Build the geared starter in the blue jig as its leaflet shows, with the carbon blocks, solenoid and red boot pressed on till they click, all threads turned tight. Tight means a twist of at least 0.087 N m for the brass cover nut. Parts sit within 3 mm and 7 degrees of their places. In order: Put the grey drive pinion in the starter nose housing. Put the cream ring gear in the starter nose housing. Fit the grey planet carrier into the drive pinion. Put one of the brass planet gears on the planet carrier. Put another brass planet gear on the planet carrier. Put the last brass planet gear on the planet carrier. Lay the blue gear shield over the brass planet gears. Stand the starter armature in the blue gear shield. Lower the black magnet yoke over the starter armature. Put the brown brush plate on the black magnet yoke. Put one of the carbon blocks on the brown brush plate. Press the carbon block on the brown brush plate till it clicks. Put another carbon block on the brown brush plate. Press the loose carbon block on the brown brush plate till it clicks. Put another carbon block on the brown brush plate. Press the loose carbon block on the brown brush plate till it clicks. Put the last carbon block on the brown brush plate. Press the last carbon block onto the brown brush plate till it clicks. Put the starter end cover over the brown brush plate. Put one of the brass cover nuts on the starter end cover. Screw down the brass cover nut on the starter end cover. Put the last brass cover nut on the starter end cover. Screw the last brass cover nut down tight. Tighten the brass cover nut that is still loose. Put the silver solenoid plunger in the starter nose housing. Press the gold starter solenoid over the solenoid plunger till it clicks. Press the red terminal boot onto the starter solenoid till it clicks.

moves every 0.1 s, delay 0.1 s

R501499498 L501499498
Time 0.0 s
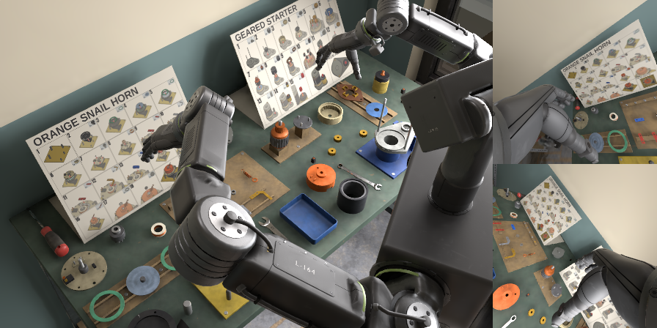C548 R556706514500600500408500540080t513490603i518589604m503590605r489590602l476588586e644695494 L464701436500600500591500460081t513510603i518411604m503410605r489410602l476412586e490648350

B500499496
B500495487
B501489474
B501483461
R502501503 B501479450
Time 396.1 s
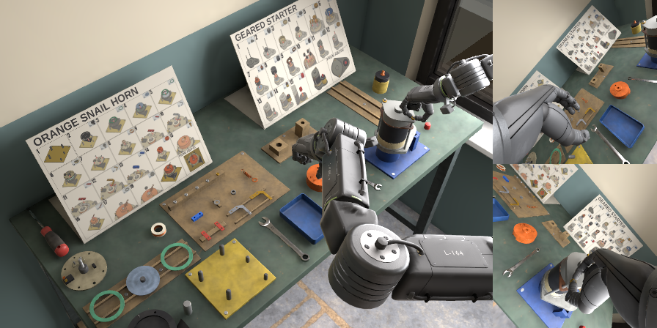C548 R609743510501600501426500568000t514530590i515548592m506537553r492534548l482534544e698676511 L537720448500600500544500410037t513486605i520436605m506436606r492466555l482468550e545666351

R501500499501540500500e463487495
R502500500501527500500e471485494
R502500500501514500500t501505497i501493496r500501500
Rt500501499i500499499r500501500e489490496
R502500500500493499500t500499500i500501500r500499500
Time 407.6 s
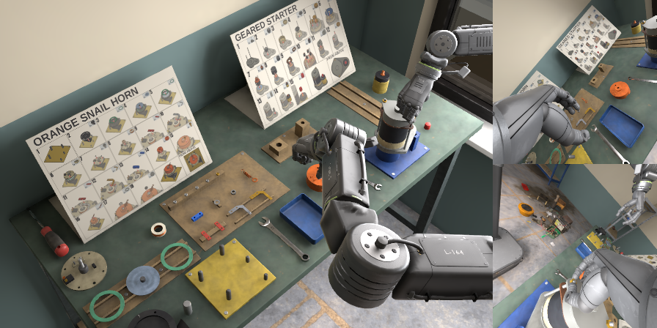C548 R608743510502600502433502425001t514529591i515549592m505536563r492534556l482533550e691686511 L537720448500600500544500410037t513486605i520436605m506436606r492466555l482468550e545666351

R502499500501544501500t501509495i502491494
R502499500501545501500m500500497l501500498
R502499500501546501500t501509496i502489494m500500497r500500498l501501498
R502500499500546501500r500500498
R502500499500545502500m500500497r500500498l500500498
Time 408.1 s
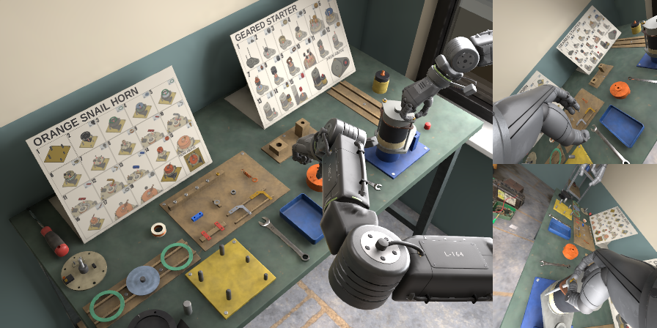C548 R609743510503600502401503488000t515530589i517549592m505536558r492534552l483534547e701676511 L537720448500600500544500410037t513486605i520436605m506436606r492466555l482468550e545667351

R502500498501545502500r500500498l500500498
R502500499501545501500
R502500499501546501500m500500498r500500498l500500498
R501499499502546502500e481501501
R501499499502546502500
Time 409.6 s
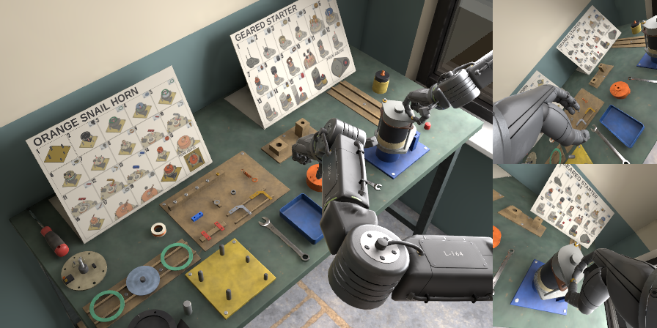C548 R609743510502600501449500586002t515529590i517550592m505537553r492534548l482534543e687668508 L537720448500600500544500410037t513486605i520436605m506436606r492466555l482468550e545666351

R502499501499440499500t500494500i500505500m500500502r500500501l500500501
R501499501499439500500t500496501i499504500m500500505r500500503l500500503e535512503
R500499501498440500500i498503500m500499506r500499503e524511502
R499498501498442501500m500499506r500500505l501499505
R498498501499444502500i499500500m500500505e508526504
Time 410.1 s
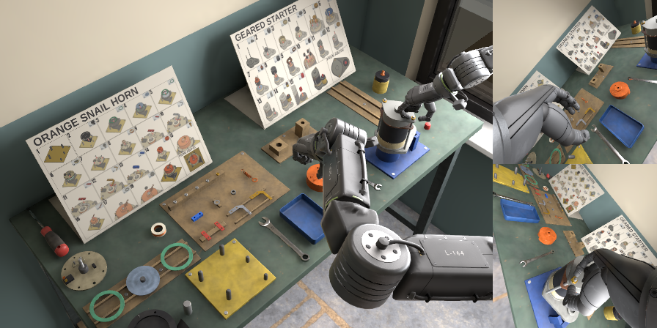C548 R609743510504600501401504515008t515524591i515555592m505536559r492533551l482534546e701672510 L537720448500600500544500410037t513486605i520436605m506436606r492466555l482468550e545666351

R497498501499443502500i499500500
R498498500498441501500t500501500i500499500r500500503l500500502
R499498498497439501500t500502499i500498499r500500502
R500498496497438501500t500505498i501494498m500500499r499500500l500500499
R500498496497450501500t500502499i500497499m500500501r499500500l500500501e465516499
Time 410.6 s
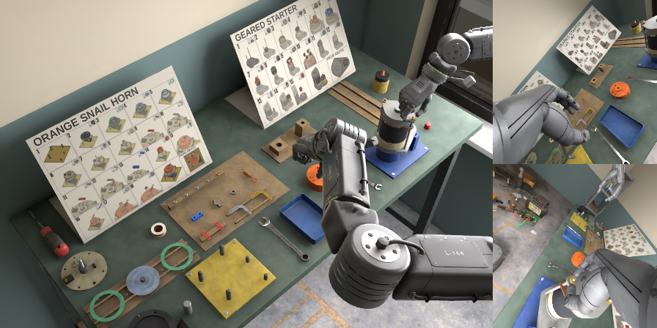C548 R609743510503600502424503435006t515526590i515553591m505537562r492534555l482533550e695685512 L537720448500600500544500410037t513486605i520436605m506436606r492466555l482468550e545666351

R500499497498470501500t500505498i501495498m500500499r500500498l500500499
R501499498t500498501i500502501m500500501r500500501l500500501
hold
hold
hold
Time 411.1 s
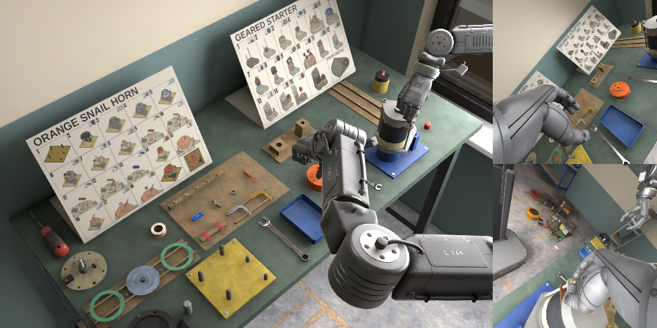C548 R608743509501600501444501417005t515527590i515552591m505537562r491534555l482533550e689687511 L537720448500600500544500410037t513486605i520436605m506436606r492466555l482468550e545666351

R500500500500497500500t500503500i500497500
R500500499500495500500t500505500i500495500
hold
R502499499501501500500t500503500i501495500
R502499499501515500500t500499499i500499499
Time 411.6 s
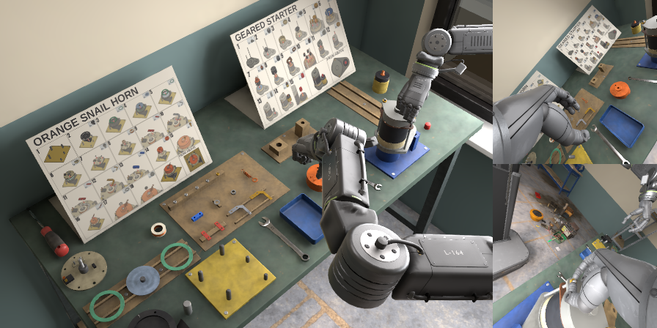C548 R608743510501600501447501415001t515529591i515549592m505537562r491534556l482533550e688687511 L537720448500600500544500410037t513486605i520436605m506436606r492466555l482468550e545666351

R502499499501529500500t501503498i501495497m500500499r500500498l501500499
R502500500501540501500t501507496i501492495m500500497l501500498e529489501
R502499500501544501500t501509496i502491495r500500497
R503500500501546501500t501509496i502490495m500500497l501500498
R503500500500546501500m500500497r500500498l501500498
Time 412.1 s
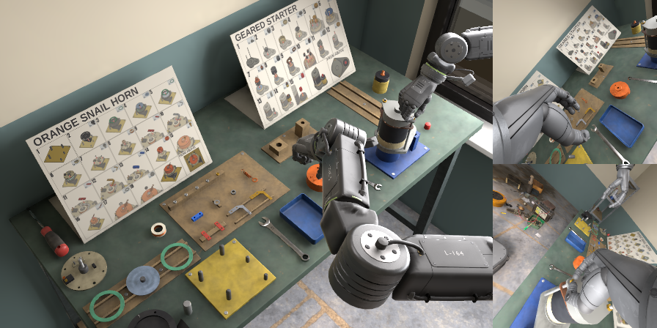C548 R608743510503600502411503454000t515530589i516549592m505537559r492533553l482533548e699682512 L537720448500600500544500410037t513486605i520436605m506436606r492466555l482468550e545666351

R502500499500546502500i501489494r500500498e511474497
R502500499500546502500m500500497r500500498l500500498
R502500499501545502500r500500498l500500498
R502500499501545501500
R502500499501546501500m500500498r500500498l500500498
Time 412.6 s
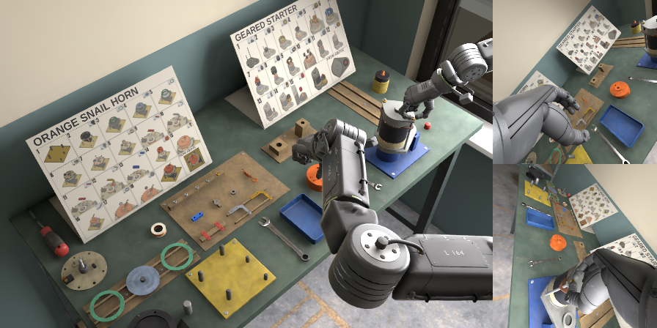C548 R609743510503600502401502513000t515530590i515549592m505537556r492533550l482533545e701674510 L537720448500600500544500410037t513486605i520436605m506436606r492466555l482468550e545666352

R502500499501546502500e485500500
R502500499501546502500
R502500499502546502500m500501498r500501499l500501499
R502500499502546501500e467501499
R502500499502544501500e462494496
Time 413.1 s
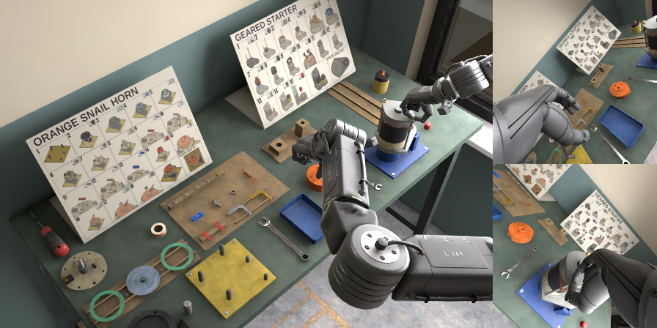C548 R609743510502600501436500577000t515530590i515549592m505538553r492534548l482534543e693673510 L537720448500600500544500410037t513486605i520436605m506436606r492466555l482468550e545666351

R502500500501532501500
R502500500501518500500t501506497i502492495r500501499l500501500e481490496
Rt500502499i500497498r500501500l500501500
R502500500500498500500t500499500i500501500r500499500l500499500
R502500500499479500500i499502500r500499501l500499500
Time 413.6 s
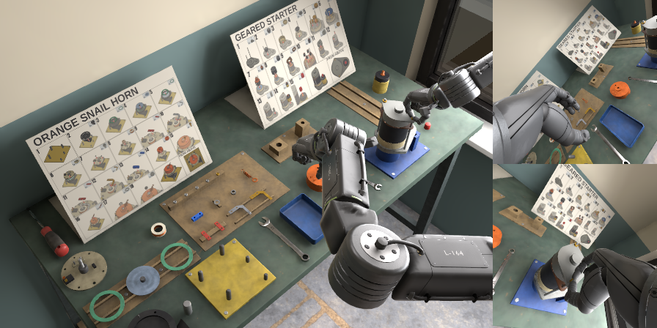C548 R609743510502600502459499591001t515530590i515549592m505538553r492535548l482535543e686670509 L537720448500600500544500410037t513486605i520436605m506436606r492466555l482468550e545666351

R502500501499460499500t500498500i500503500e531500503
R502500501499446499500t500497500i500503500
R502499501499440500500t500495500i500504500
R501499501499440500500t500497500e528505501
R500499500499442501500
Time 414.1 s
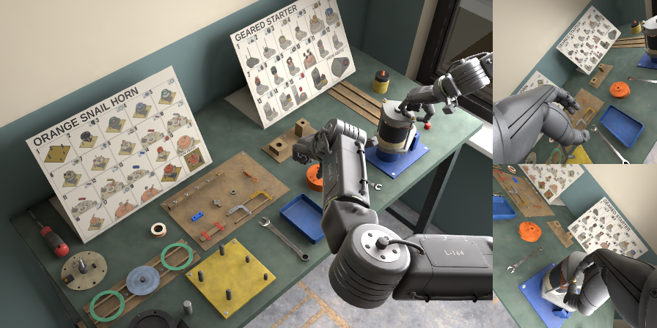C548 R610743510504600501409503542008t515525589i515554592m505538553r492534549l482534543e699670510 L537720448500600500544500410037t513486605i520436605m506436606r492466555l482468550e545666351

R498498501499445501500i499501500e511520503
R497498501499446502500e506536505
R498498501498445501500
R499498499497442501500i500501500m500499504r500500502l501499502
R500498498497439501500i500498499m500499510r500500507l501499507
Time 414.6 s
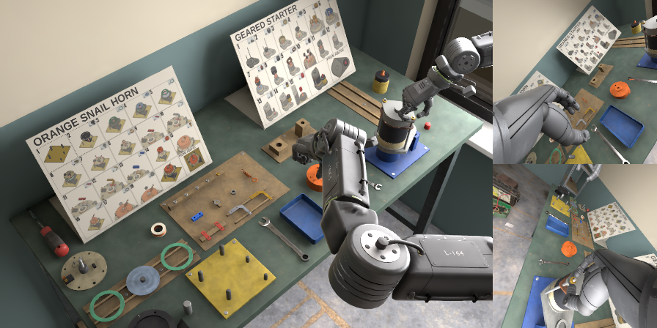C548 R609743511504600502407504463008t515525590i514555592m505538553r492534549l482534544e700682511 L537720448500600500544500410037t513486605i520436605m506436606r492466555l482468550e545666351

R500498496497438501500t500504499i501495498m500499508r500500505l501499505
R500499496498446501500t499501500i500498499m500500506r500500505l500500504e459513498
R500499497499466501500t500505499i501496498m500500501r500501500l500501500e470505498
Rt500499501i500502501m500500501r500500501l500500501
R501499499500495500500t500498501
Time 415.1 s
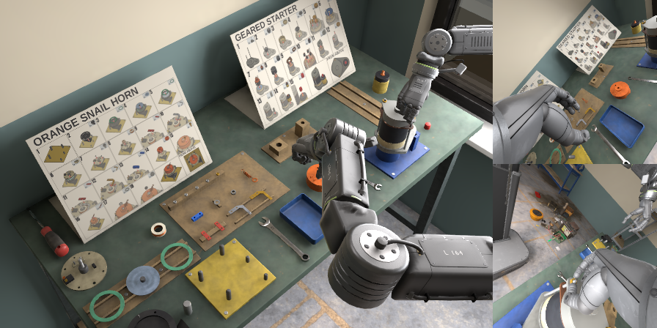C548 R608743510501600501448502414003t515528589i515551590m505536562r492534555l482533549e688688511 L537720448500600500544500410037t513486605i520436605m506436606r492466555l482468550e545666351

hold
hold
R501500499500503500500t500502500i500498500
R501500499500506500500t500505500i500495500
R502499499501506500500
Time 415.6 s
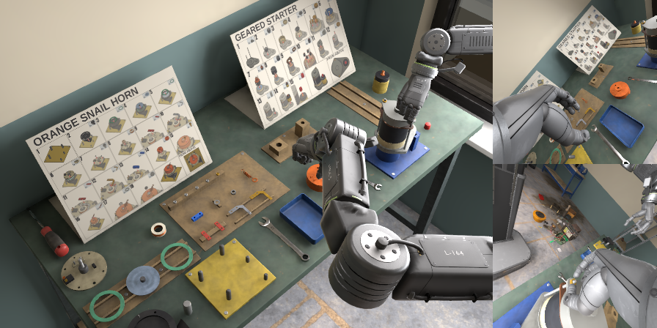C548 R608743509501600501448501415004t515527590i515551592m505536562r492534555l482533550e688688511 L537720448500600500544500410037t513486605i520436605m506436606r492466555l482468550e545666351

R502499500501507500500i501495500
R502499499501517500500t500497500i501495500
R502500499500530500500t500499499i500498499
R502500499500540501500t500502498i500496497m500500499r500500499l500501499
R503499500501544501500t501504498m500500497r500500498l500500498e528486500
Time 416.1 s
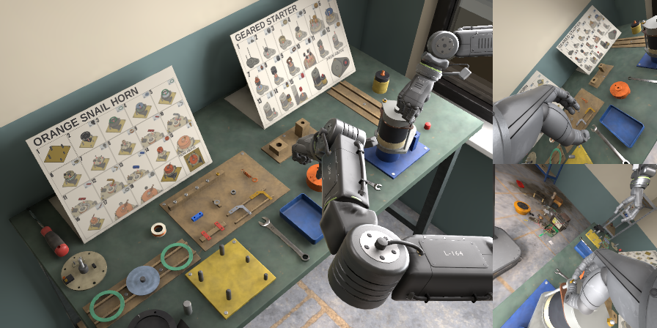C548 R608743509502600502425503434001t514528590i515548592m505536562r492534555l482533550e695686512 L537720447500600500544500410037t513486605i520436605m506436606r492466555l482468550e545666351

R502499501501546501500t501506498i501494497r500500497
R502499501501546501500i502492496m500500497l500500498
R502499500501546502500t500506498m500500497r500500498l501500498e511475497
R502500500501546502500i502490495r500500498
R502500499500545502500t500507498m500500497r500500498l501501498
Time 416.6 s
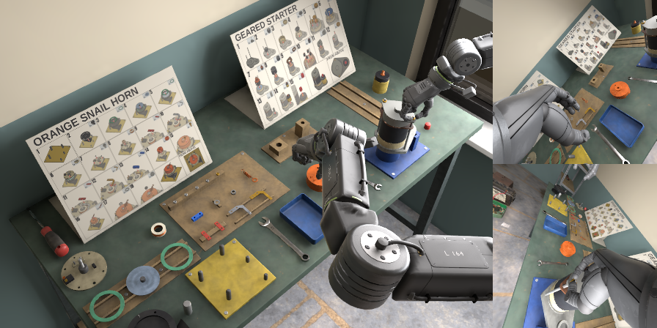C548 R609743510503600502401503489000t515530589i517549592m506537558r492534552l482533547e702679511 L537720447500600500544500410037t513486605i520436605m506436606r492466555l482468550e545666351

R502500499500545502500t501507497i501489494r500500498
R502500500501546502500t501508496m500500498r500500498l500500498
R502500500502546502500
R501499500502547502500m500501498r499501498l500500498e477501501
R501499500502546501500
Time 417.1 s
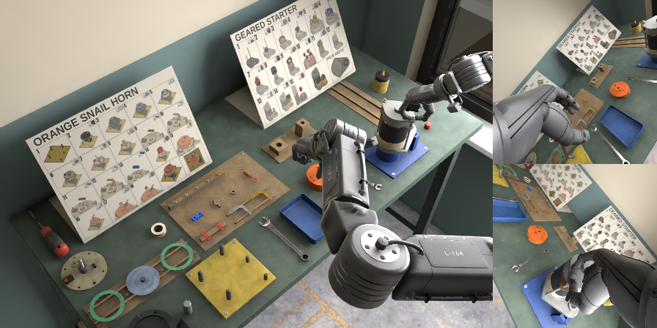C548 R609743509502600501419501559000t514530589i521547592m506537554r492534549l482533544e698676511 L537720448500600500544500410037t513486605i520436605m506436606r492466555l482468550e545666351

R501499500501546501500e464497498
R501500500501543501500t503509496i497489493r500501499l500501500e461489495
R502500500501532501500
R503500501t503507497i497490493e481487495
Rt501503499i501496498e490489496
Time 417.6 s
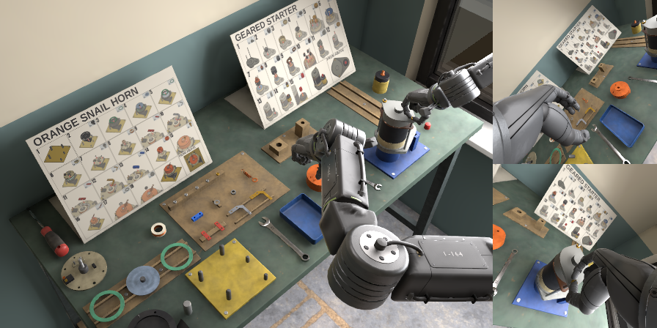C548 R608743509501600501460499591000t514530590i517548593m506538553r492535548l482534543e687673510 L536720447500600500544500410037t513486605i520436605m506436606r492466555l482468550e545666351

R504500501500497500500t499500499i503499499r500499500l500499500
R503500501500479499500t498499500i501502500e513494500
R502500501499459499500t498498500i501502500
R502500501499445499500t499497500i501503500e539500503
R502499501499439499500t500494501i500507500m500499503r500500502l500500501
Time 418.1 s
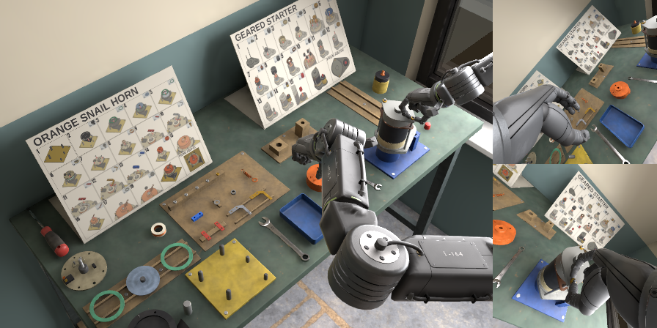C548 R609743510502600501438500579002t513528590i521549592m506538553r492534548l482533543e689670509 L537720448500600500544500410037t513486605i520436605m506436606r492466555l482468550e545666351

R501499500499439500500t501496501i497506500m500500505r500501504l500500503e531508502
R500499500498441500500i494505500m500500505r500500504
R498498501499443501500t501500500i494503499m500500505l501499504e514520503
R498498501499445502500i495502500m500499504r500500502
R498498501498444502500r500500502l500500503
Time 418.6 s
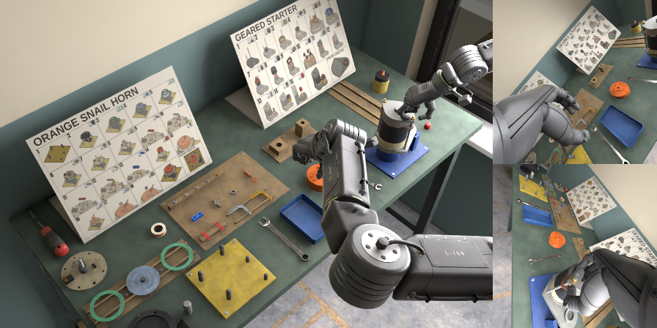C548 R609744510504600502400504504009t514524590i515555591m506537560r492534552l482533547e700672510 L537720448500600500544500410037t513486605i520436605m506436606r492466555l482468550e545666351

R498498500498441502500i498500500m500500502l500500502
R499498498497438502500t500501500i500499500r500500503l500500502
R499498497497437501500t501504499i501496499m500501500r500500501l501500500
R500498496497448501500t501508497i502492497m500500497r500500498l500500498
R500498496498468501500t500501500i500498500m500500501r500500501l500500501e473506499
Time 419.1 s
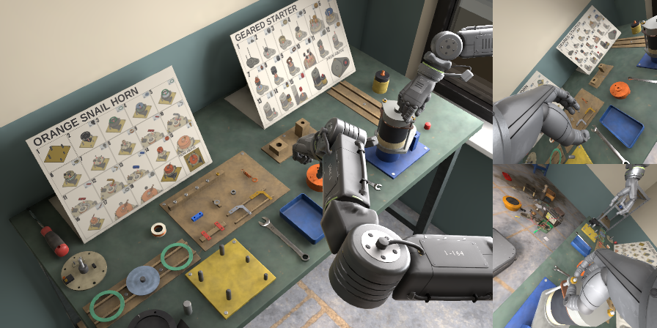C548 R609743510502600502433503426006t515526590i515554591m506537562r492534555l482533550e694685512 L537720448500600500544500410037t513486605i520436605m506436606r492466555l482468550e545666351

Rt500501500i500498500m500500501r500500501l500500501e486500499
R501499499t499496502i499503502
hold
Rt500498501
hold
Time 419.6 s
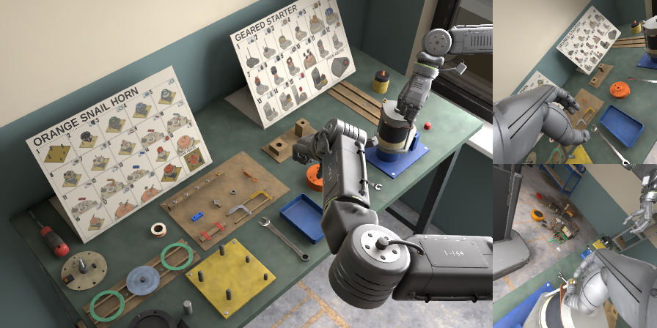C548 R608743509501600501448501415006t514526591i515553592m506537562r492534555l482533550e688687511 L537720448500600500544500410037t513486605i520436605m506436606r492466555l482468550e545666351

hold
R501499500501518500500
R501499500501536500500
R502499500501549501500
R503499500500550501500t500504500i500497500e530484500
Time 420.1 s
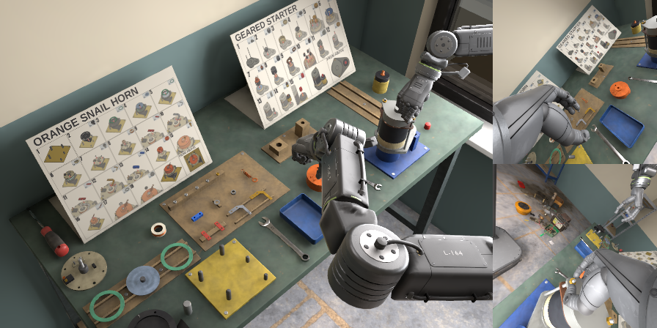C548 R608743510503600502429503430007t515526591i515553592m506537562r492534555l482533550e692686511 L537720448500600500544500410037t513486605i520436605m506436606r492466555l482468550e545666351

R502498499500535502500t500506500i501495500
Ri501495500
R500500499500507501500i501495500
R501500499500505500500t500498499i500499499
R501500499500515500500t500502497i500496497m500500499r500500499l500500499
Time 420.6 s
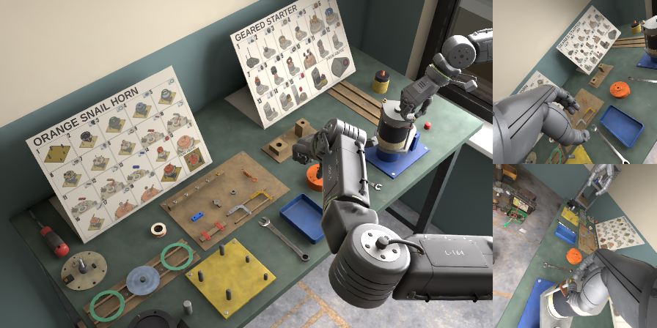C548 R608743510502600501407502464000t515530591i516549592m506537562r492534555l482533550e700681511 L537720448500600500544500410037t513486605i520436605m506436606r492466555l482468550e545666351

R502500499501526500500m500500498r500500498l500500498
R502500499501535501500t501504498i501495498m500500497e503477497
R502499499501538501500r500500498l500500498
R502500499501539501500t501504499i501494498m500500497r500500498l501500498
R502500499500540501500t501505499i501493497r500500498
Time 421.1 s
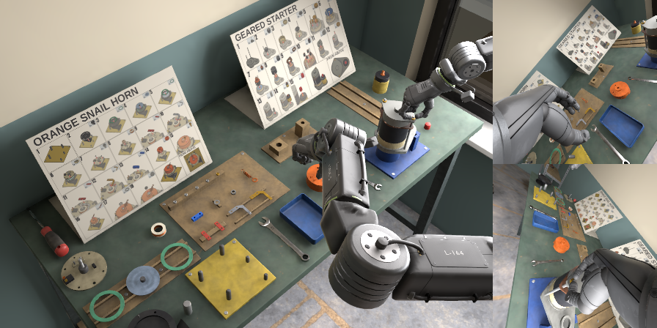C548 R609743510502600501400502509000t515530589i515549592m506537559r492534553l482533548e701673510 L537720448500600500544500410037t513486605i520436605m506436606r492466555l482468550e545666351

R501500499501540501500t501505498m500500497r500500498l501501498
R501500499501540501500t501506498i502492496r500500498
R501500499501541501500t501507497i502491495m500500498
R501500499501541501500t501508497i502490495m500500498r500501498l500500498e476501500
R501500499501541501500
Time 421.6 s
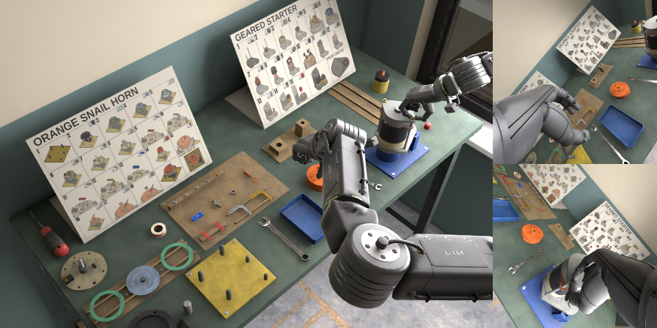C548 R609743510502600501419501559000t515530590i516549592m506537556r492534550l483534546e698673510 L537720448500600500544500410037t513486605i520436605m506436606r492466555l482468550e545666351

R501500499502540500500t501509496i501489494m500500498r500501498e469496498
R501501499501540500500e462489494
R501501499501538500500e459479490
R501501499501528499500m500501499r499501499l500501499e467479490
R502501500501516499500t501507497i501492495e478484492
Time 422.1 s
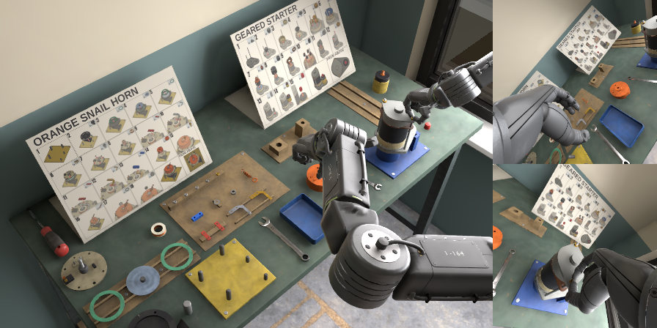C548 R609743510501600501468499595000t514530590i516548592m506537553r492535548l482534544e683668508 L537720448500600500544500410037t513486605i520436605m506436606r492466555l482468550e545666352

Rt500502499i500497498m499500500r500500499l500501500
R502501500500498499500t500499500i500501500m500499501r501499501l500499501
R502501501500479499500t500498500
R502501501499459499500t500498500i500503500
R502500501499445499500t500497500i500503500e545511508
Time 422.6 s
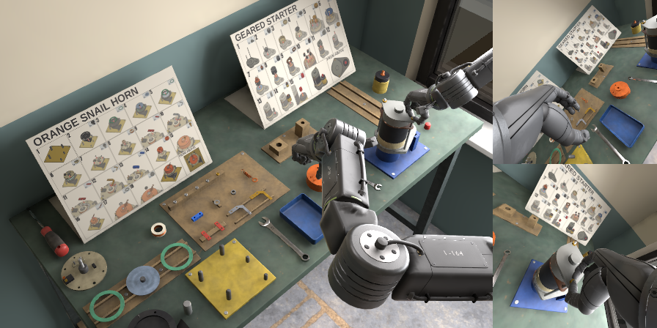C548 R609743510502600501461500592001t514529590i516549592m506537554r492535549l482533544e682666507 L537720447500600500544500410037t513486605i520436605m506436606r492466555l482468550e545666351

R502499501499440499500t500495501i500506500m500500501r500500501l500500501e546515507
R502499500499438500500t500495501i499505500m500500504r499500503e541516505
R501499500498438500500t500498501i499503500m500500505l500500503
R499499501499440501500m500500505r499500503l500500503e516511502
R497498501499443502500i499500500m500500505r500500503e509529505
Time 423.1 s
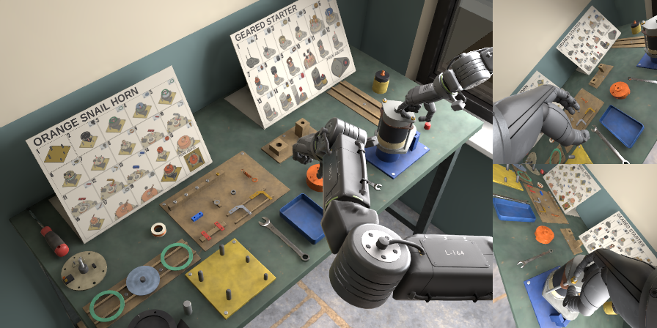C548 R609744510504600501402504520009t514524591i515555592m506537559r492535552l482533547e700670510 L537720448500600500544500410037t513486605i520436605m506436606r492466555l482468550e545666351

R497498501499443502500i499500500r500500502
R499499501498441501500t500501500i499499500r500499503l501500503
R500499499497438501500t500502499i500498499
R500498497497438501500t501506498i501494498m500500499r500499500l501500500
R500498496497452501500t501509496i502491496m500500497r500500497l500500498
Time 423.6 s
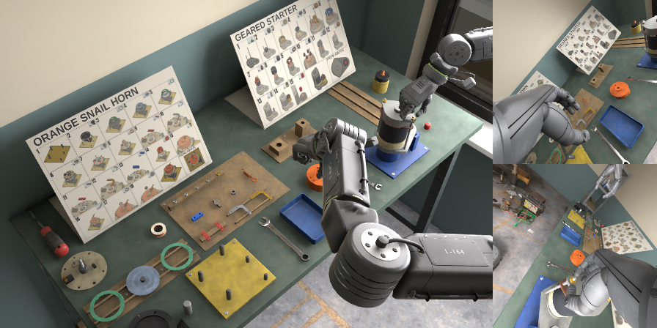C548 R609743511503600502416504446007t514525590i515554591m506537562r492534555l482533550e698682512 L537720448500600500544500410037t513486605i520436605m506436606r492466555l482468550e545666351

R500498496498472501500t501509496i502491496r500500497
Rt500497501i500503501m500500502r500500501l500500501
Rt500495502i499505502r500500502
R502499499500499500500t499494502i498506502
Rt500497501i499502501r500500501l500500501
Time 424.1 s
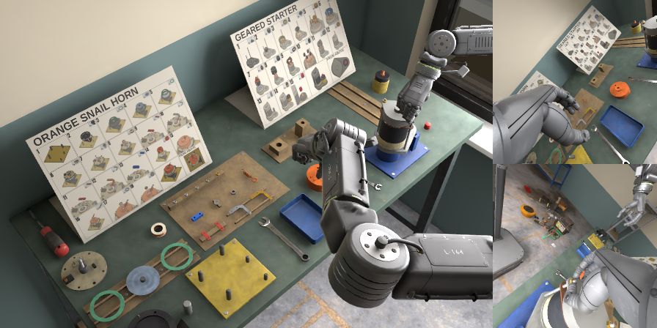C548 R608743510502600501439502421006t515526590i515554592m506536563r492534555l482533549e691687511 L537720448500600500544500410037t513486605i520436605m506436606r492466555l482468550e545666351

hold
Rt500501500
R501500499500499500500t500504500i501496500
R501500499500494500500t500505500i501495500
R501500499500491500500t500504500i501495500
